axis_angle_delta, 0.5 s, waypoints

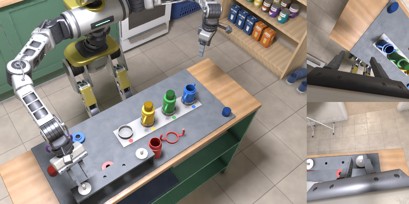R 668 -412 187, 57 9 -82, 14 -99 0, 31. L 430 360 230, 0 0 -100, 43 -90 0, 76. Base. Camera 1141 -494 1185, -48 38 -79, 58 81 4

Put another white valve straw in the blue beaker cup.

right position: 0.2 -0.5 -2.2; rotation: -0.30 0.14 -0.94 0.5
left position: 0.0 0.0 0.0
base: 0.0 0.0 0.0
